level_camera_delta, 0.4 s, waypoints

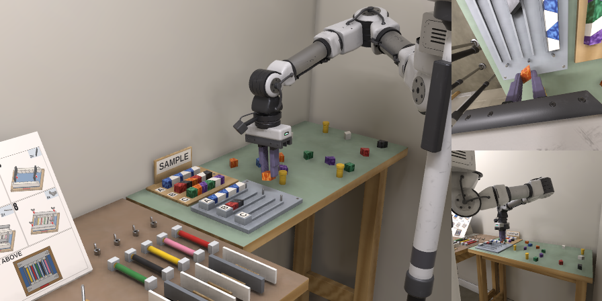R 118 628 1480, 7 100 -5, -75 8 66, 19. Base. Camera 701, 0 36 93, 100 -1 0

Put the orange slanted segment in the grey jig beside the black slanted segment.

R442510436498498500494 B500500500
